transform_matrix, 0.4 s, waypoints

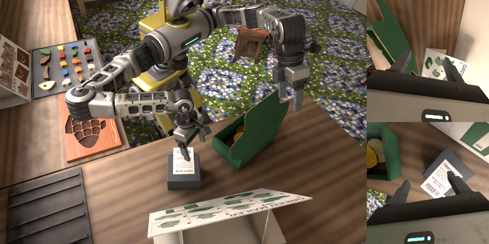R 394 -279 138, 26 4 -97, 17 -99 0, 89. L 569 -64 345, 34 -3 -94, 77 -57 30, 76. Base. Camera 703 -662 867, -44 46 -77, 72 70 0
right matrix: 0.952 0.166 0.256 0.394 0.162 -0.986 0.039 -0.279 0.259 0.005 -0.966 0.138; gripper: 0.089
left matrix: 0.541 0.770 0.339 0.569 0.824 -0.566 -0.030 -0.064 0.169 0.295 -0.940 0.345; gripper: 0.076
base: 0.000 0.000 0.000

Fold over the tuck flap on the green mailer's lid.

right matrix: 0.952 0.166 0.256 0.394 0.162 -0.986 0.038 -0.279 0.259 0.005 -0.966 0.138
left matrix: 0.538 0.759 0.366 0.562 0.823 -0.566 -0.036 -0.063 0.180 0.321 -0.930 0.343
